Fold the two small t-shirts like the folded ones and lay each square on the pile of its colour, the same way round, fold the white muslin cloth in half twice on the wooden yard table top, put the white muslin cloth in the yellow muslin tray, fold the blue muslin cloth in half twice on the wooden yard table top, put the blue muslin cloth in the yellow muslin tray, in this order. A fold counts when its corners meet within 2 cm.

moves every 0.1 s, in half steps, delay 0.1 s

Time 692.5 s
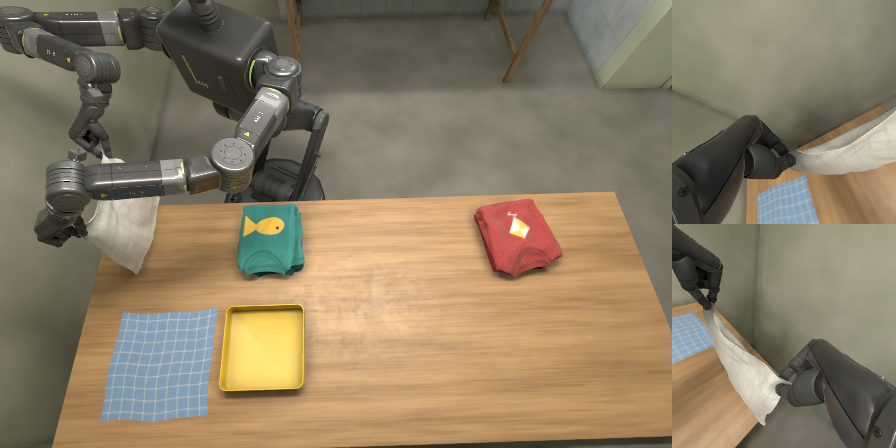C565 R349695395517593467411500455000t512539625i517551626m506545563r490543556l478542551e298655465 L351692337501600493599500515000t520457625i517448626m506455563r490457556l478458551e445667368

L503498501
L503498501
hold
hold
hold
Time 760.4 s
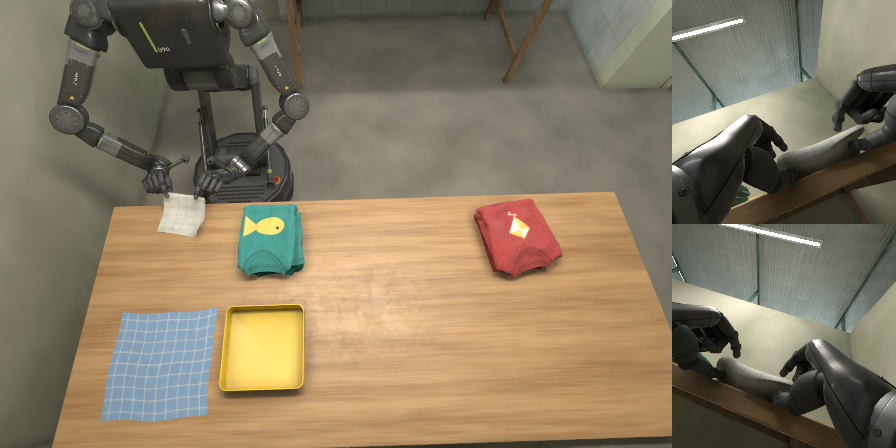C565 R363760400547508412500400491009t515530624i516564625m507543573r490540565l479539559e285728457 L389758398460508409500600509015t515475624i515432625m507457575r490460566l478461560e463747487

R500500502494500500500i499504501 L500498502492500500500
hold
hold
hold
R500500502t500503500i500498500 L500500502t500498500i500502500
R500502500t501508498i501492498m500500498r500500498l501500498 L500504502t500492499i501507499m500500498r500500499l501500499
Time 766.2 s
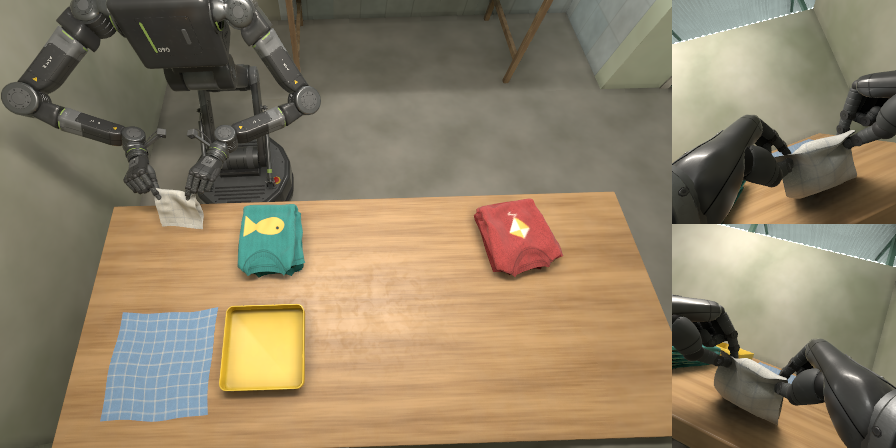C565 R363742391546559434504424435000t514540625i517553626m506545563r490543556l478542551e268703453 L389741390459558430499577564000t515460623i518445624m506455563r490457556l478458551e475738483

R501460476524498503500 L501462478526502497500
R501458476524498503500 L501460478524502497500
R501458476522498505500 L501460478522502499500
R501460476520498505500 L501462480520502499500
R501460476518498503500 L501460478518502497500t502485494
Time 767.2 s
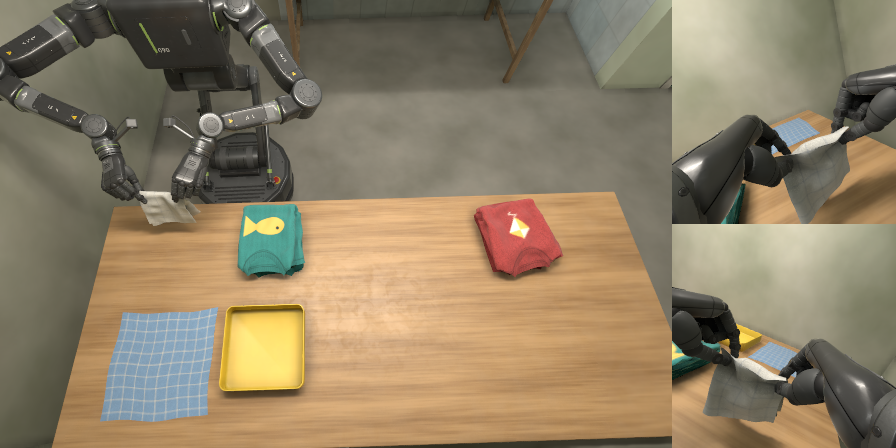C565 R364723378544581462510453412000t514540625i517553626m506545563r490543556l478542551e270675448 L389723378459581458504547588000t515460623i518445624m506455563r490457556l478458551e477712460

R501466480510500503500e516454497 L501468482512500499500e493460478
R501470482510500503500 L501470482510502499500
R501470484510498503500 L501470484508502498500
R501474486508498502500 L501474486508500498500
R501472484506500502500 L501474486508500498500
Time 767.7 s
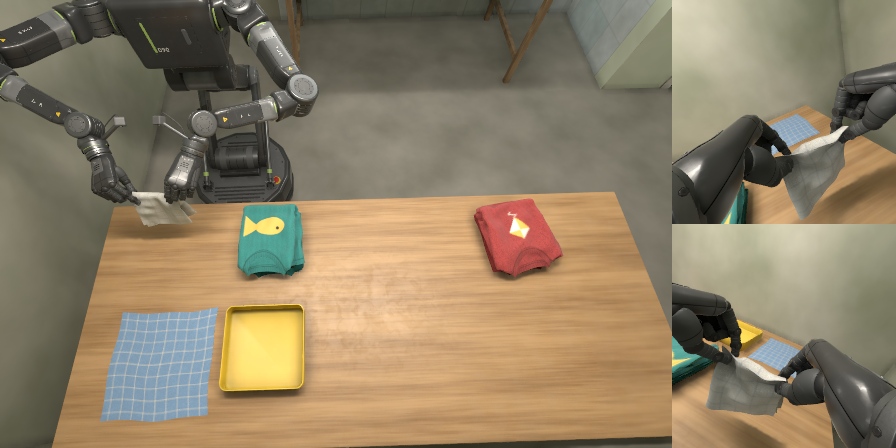C565 R364716373543586470512462408000t514540625i517553626m506545563r490543556l478542551e274663447 L389715373460586467505538592000t515460623i518445624m506455563r490457556l478458551e475702454

R501476484506500502500 L501474486506500498500
R501476486506500502500 L501476486504502498500
R501474486506500502500 L501476486504502500500
R501476488 L501476488504500500500
R500484494502498500500 L500484494
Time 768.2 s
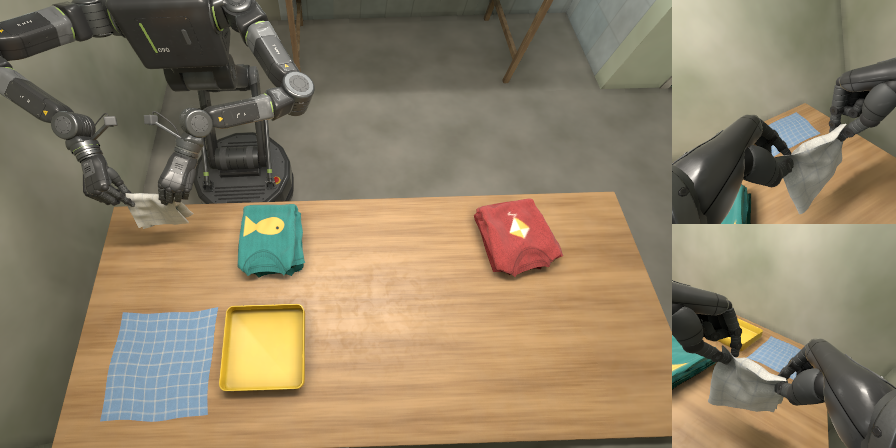C565 R364709369541588476513468406000t514540625i517553626m506545563r490543556l478542551e278655446 L389709369460588473507532594000t515460623i518445624m506455563r490457556l478458551e472697451

L500492500
R500498502 L500498502500500500500
hold
hold
hold
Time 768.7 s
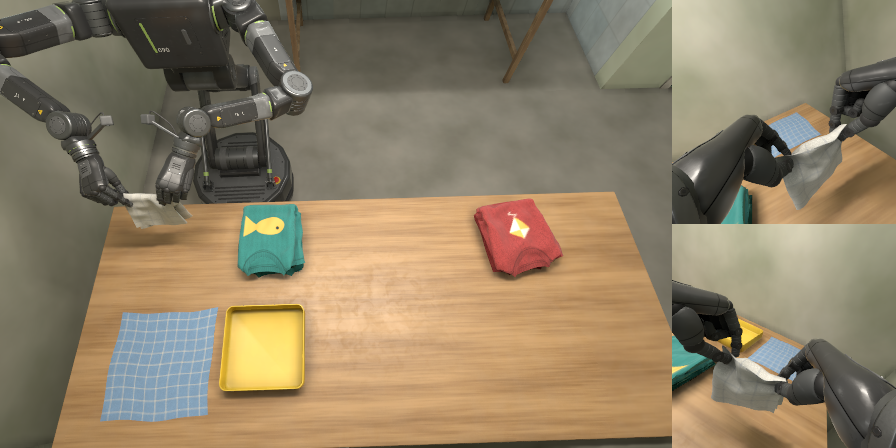C565 R364708368541588477514469406000t514540625i517553626m506545563r490543556l478542551e279653447 L389708368461588474506531595000t515460623i518445624m506455563r490457556l478458551e472695450

L500496504
hold
hold
hold
hold
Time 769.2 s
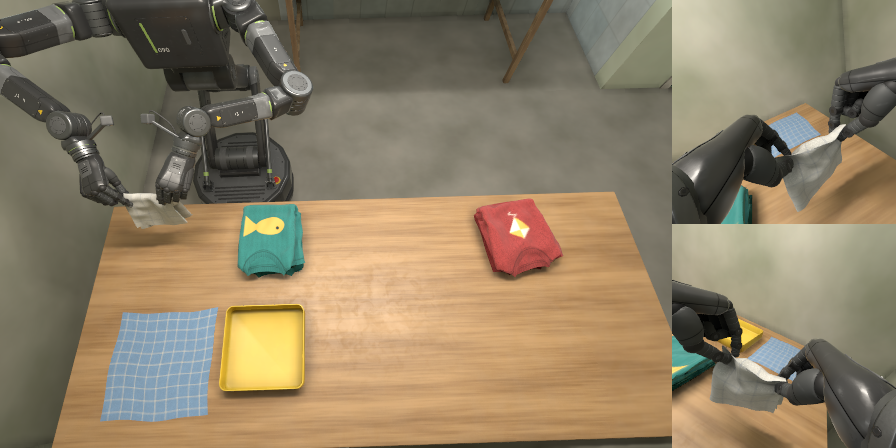C565 R364708368541588477514469406000t514540625i517553626m506545563r490543556l478542551e279653447 L389708369461588474506531595000t515460623i518445624m506455563r490457556l478458551e472695450

hold
hold
hold
B502502500
B506506500
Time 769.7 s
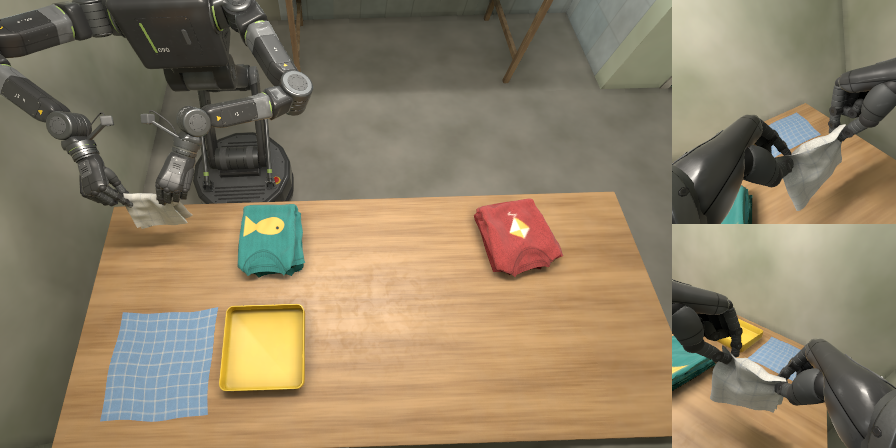C565 R364708368541588477514469406000t514540625i517553626m506545563r490543556l478542551e279653447 L389708369461588474506531595000t515460623i518445624m506455563r490457556l478458551e472695450

B513512500
B520519500
B527526500
B533532501
B538537501
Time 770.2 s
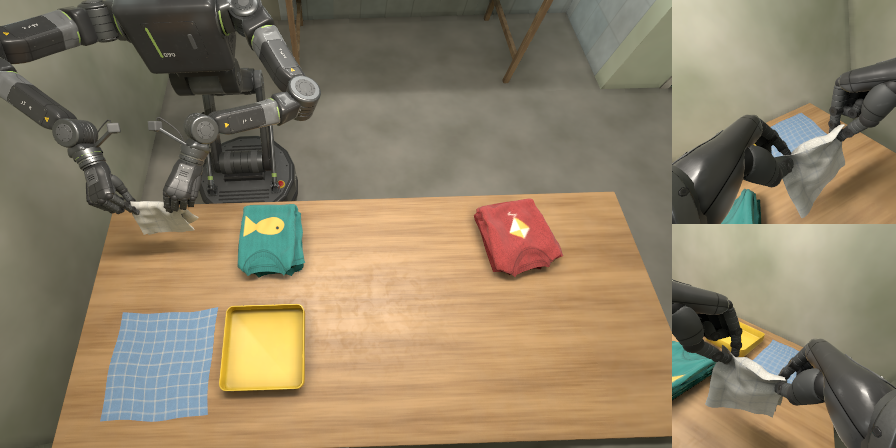C565 R372708360541588477514469406000t514540625i517553626m506545563r490543556l478542551e287653439 L397707361461588474506531595000t515460623i518445624m506455563r490457556l478458551e480696442

B541540501
B545543500
L500496504 B548546500
B549548500
B551549501
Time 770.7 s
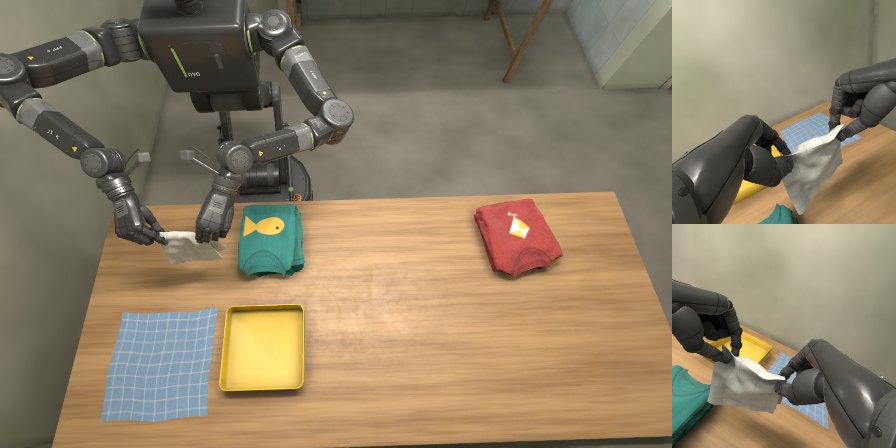C565 R396708338541588477514469406000t514540625i517553626m506545563r490543556l478542551e310653417 L421708339461588474506531595000t515460623i518445624m506455563r490457556l478458551e503695420

B550548501
B548546501
B546544500
B542540500
B538537501
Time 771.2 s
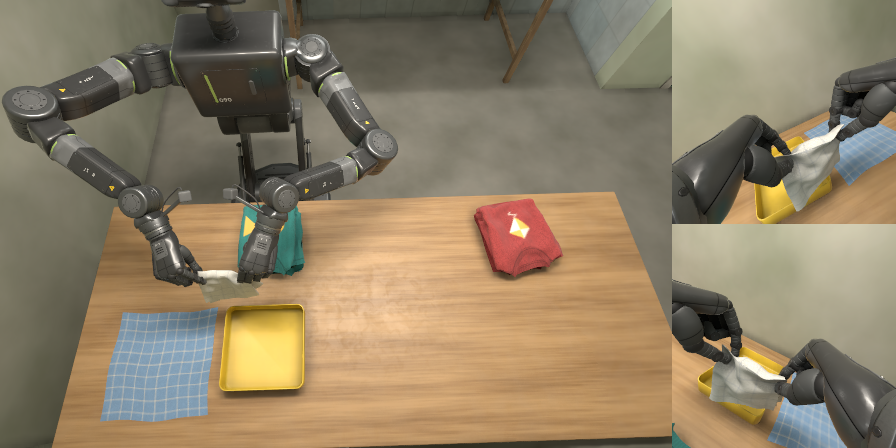C565 R423708312541588477514469406000t514540625i517553626m506545563r490543556l478542551e337653391 L449708314461588474506531595000t515460623i518445624m506455563r490457556l478458551e530695396

B532531501
B527526500
B520519500
B514514500
hold
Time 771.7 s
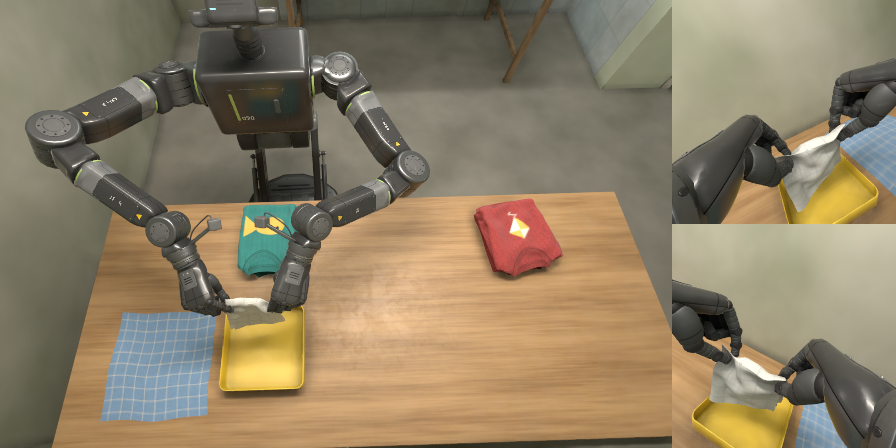C565 R441708297541588477514469406000t514540625i517553626m506545563r490543556l478542551e354653376 L466708298461588474506531595000t515460623i518445624m506455563r490457556l478458551e547695380

hold
hold
hold
hold
hold
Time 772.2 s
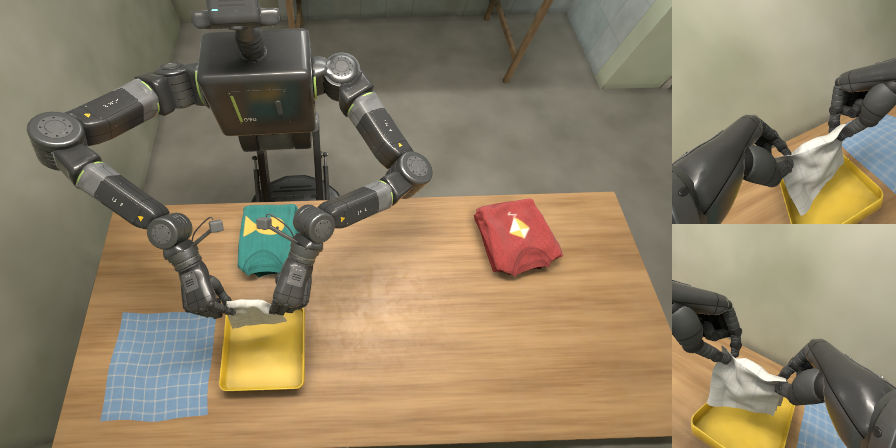C565 R441707296542588477514468406000t514540625i517553626m506545563r490543556l478542551e355653374 L466707298461588473506531595000t515460623i518445624m506455563r490457556l478458551e549695379

hold
hold
hold
hold
hold
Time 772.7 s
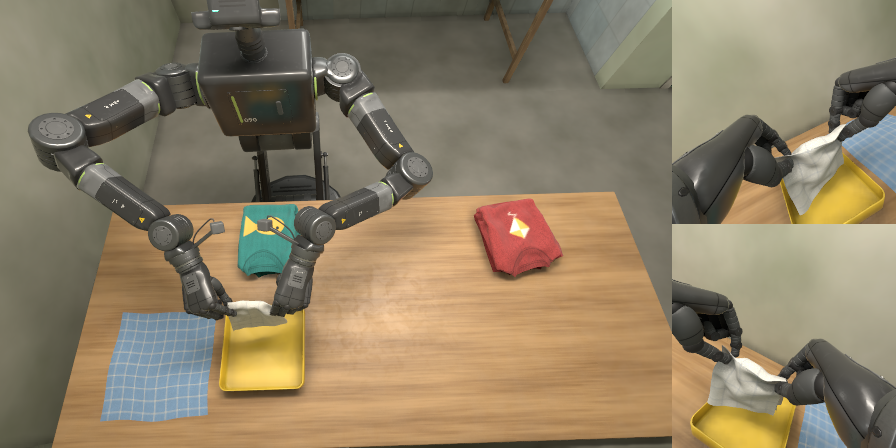C565 R442708296541588477514469406000t514540625i517553626m506545563r490543556l478542551e356653374 L467708297461588473506531595000t515460623i518445624m506455563r490457556l478458551e548695379

hold
hold
hold
hold
hold
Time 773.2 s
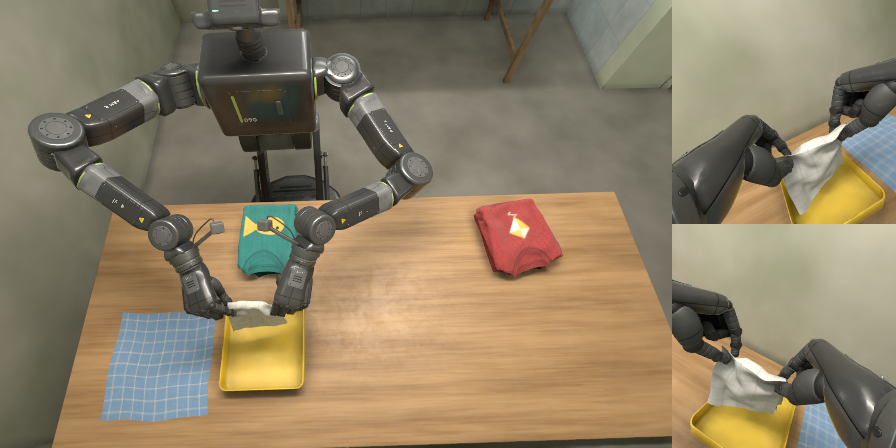C565 R442708296541588477514469406000t514540625i517553626m506545563r490543556l478542551e356653374 L467708297461588473506531595000t515460623i518445624m506455563r490457556l478458551e548695379

hold
hold
hold
hold
R498498496498500500500 L498498496498500500500
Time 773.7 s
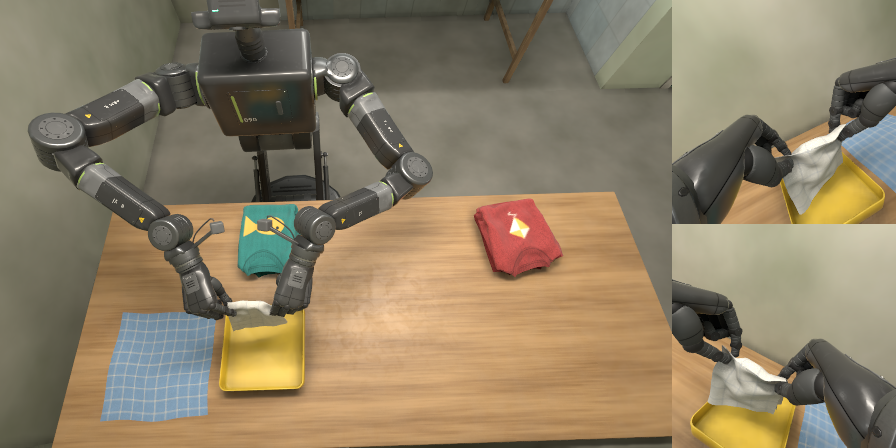C565 R442708296541588477514469406000t514540625i517553626m506545563r490543556l478542551e356653374 L467708297461588473506531595000t515460623i518445624m506455563r490457556l478458551e548695379

R499498490496500500500 L499500490496500500500
R497500484494500500500 L497502486494500500500
R497500482492500500500 L497502484492500502500
R495502478492500498500 L495502478492500502500
R494504474490502497500 L496504474490500501500
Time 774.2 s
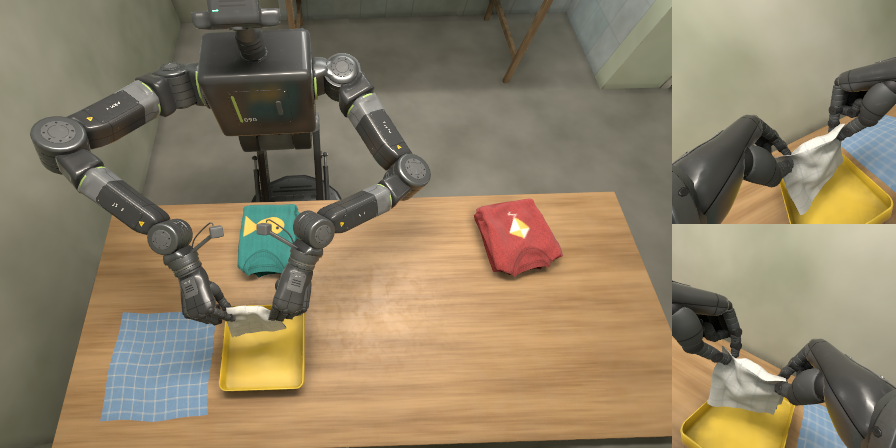C565 R441708292542587474514465407000t514540625i517553626m506545563r490543556l478542551e356656373 L466708294461587470506535594000t515460623i518445624m506455563r490457556l478458551e547697378

R494506468488502497500 L496506468488500499500
R494508464486500497500 L496508464486500501500
R496510460484500497500 L496510460484500501500
R498512458482500497500 L496512458482500501500
R500516458480500497500 L499514456480500501500
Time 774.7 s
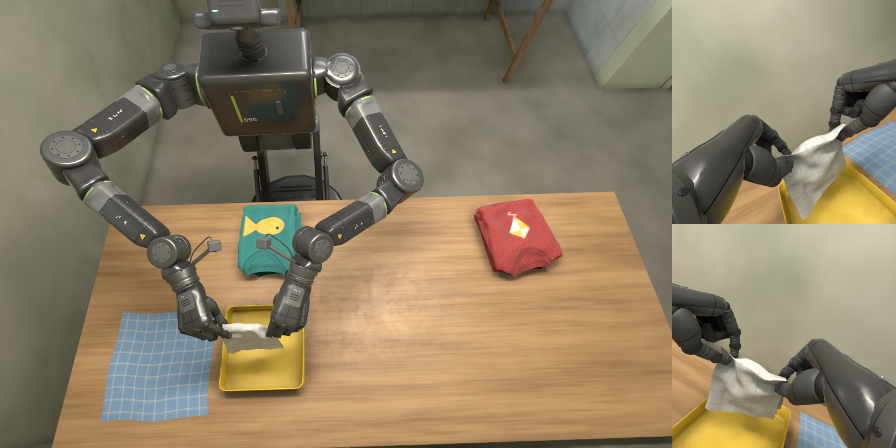C565 R439710282543583464513455412000t514540625i517553626m506545563r490543556l478542551e356665371 L465710284460583461506545589000t515460623i518445624m506455563r490457556l478458551e543700377

R500518458480500497500 L503516454480500501500
R500520460480502497500e517566487 L503520456480500503500
R502522462480502497500 L502522458480498503500
R502524468482500497500 L502522462482498501500
R502526472484500497500 L502522466484500501500
